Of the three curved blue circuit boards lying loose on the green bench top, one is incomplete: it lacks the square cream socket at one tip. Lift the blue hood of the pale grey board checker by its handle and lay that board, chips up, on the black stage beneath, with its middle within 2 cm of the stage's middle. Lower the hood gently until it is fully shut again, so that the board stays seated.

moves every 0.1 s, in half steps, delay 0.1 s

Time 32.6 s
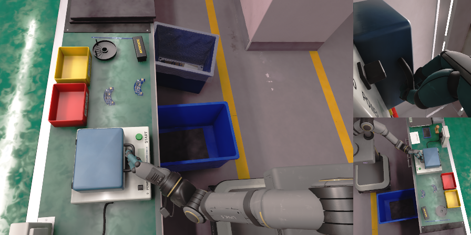C566 R484661292450554568434426510000t513536604i518543606m504551606e573591255

R508510503
hold
Rt501510496
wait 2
R507506502t500505498i499493498m500495498
R507504502t500499500i500499500m500499500
R508502500i500501500m500501500
R510500499t500498500i499501500m500501500
R509498498t500498500i499501500m500501499
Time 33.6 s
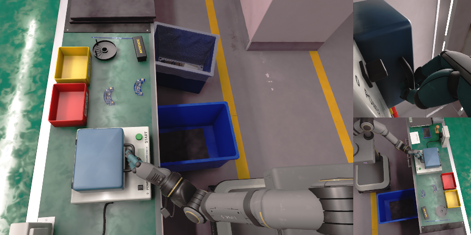C566 R485661292450554568434426510002t513537603i520548607m505554607e573591255

R510496496t500497500i499501500m500501499
R515490489t500490500i500509498m500507498
R518482481t500484501i500515496m499513498
R521470473t500480501i499522494m499516499
R523458469t500479501i498524495m499517500e526464482
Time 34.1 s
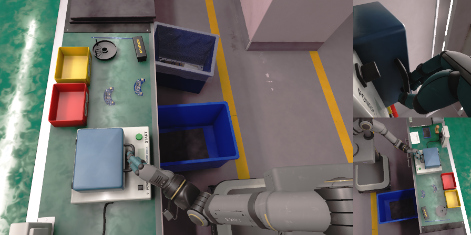C566 R487659289450555567433426510023t513525604i519558605m504564605e575587254

R521442473t500479500i499518500m500516500
R517432480t500479500i499513502m500517500
R509428489t500480499i500509503m500513500
R504432496t500486498i500506501
R503444500i500505499
